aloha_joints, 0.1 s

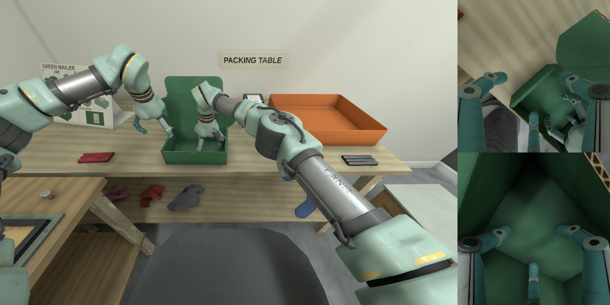R joints 92 -12 -90 36 -122 102 98, 623 93 21, 9 7 -99, -15 99 6, 83, tips 0 -50 147, 44 25 147, -43 24 147. L joints 102 42 -87 92 -136 112 4, 602 263 138, 34 8 -94, 93 -18 32, 96, tips 0 56 147, 48 -28 146, -48 -28 147. Torso joints 195. Base. Head 0 42. Camera 108 2 457, 74 0 -67, 0 -100 0
[1.788, 0.727, -1.519, 1.610, -2.367, 1.953, 0.062, 0.67, 0.000, 0.056, 0.147, 0.048, -0.028, 0.146, -0.048, -0.028, 0.147, 1.603, -0.207, -1.572, 0.636, -2.121, 1.783, 1.708, 0.59, 0.000, -0.050, 0.147, 0.044, 0.025, 0.147, -0.043, 0.024, 0.147, 0.195, 0.000, 0.000, 0.000, -0.001, 0.735]

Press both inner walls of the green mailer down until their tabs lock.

[1.774, 0.742, -1.505, 1.638, -2.357, 1.956, 0.091, 0.68, 0.000, 0.056, 0.146, 0.048, -0.028, 0.146, -0.049, -0.028, 0.147, 1.585, -0.198, -1.581, 0.680, -2.143, 1.756, 1.752, 0.70, 0.000, -0.051, 0.147, 0.065, 0.033, 0.146, -0.043, 0.025, 0.147, 0.194, 0.000, 0.000, 0.000, 0.002, 0.735]
